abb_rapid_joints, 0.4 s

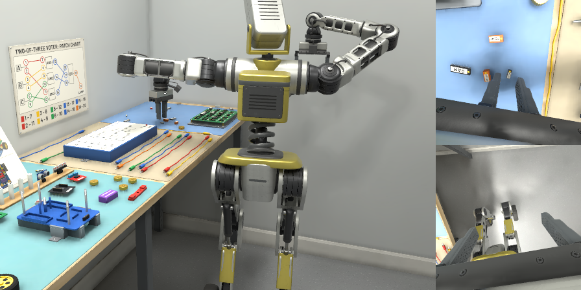R joints 133 49 -97 120 -53 99 -108, 310 -171 266, 0 -1 -100, 0 -100 1, 110. L joints 63 100 -73 112 -89 79 76, 304 476 38, 0 0 -100, -90 44 0, 27. Torso joints 328. Base. Camera -1616 -80 536, 94 14 -30, 16 -99 2
T_ROB_R: MoveAbsJ [133.0,48.9,-97.0,119.7,-53.0,98.6,-108.2], vmax, fine, tool0;
T_ROB_R: g_MoveTo 110.0;
T_ROB_L: MoveAbsJ [62.7,100.0,-72.7,112.0,-89.2,79.3,76.5], vmax, fine, tool0;
T_ROB_L: g_MoveTo 26.8;
Set_torso [328.4];
Set_base [0.0,0.0,0.0];

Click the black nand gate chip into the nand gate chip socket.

T_ROB_L: MoveAbsJ [62.4,100.1,-73.0,112.4,-89.9,78.5,77.2], vmax, fine, tool0;
Set_base [-0.1,0.1,0.0];
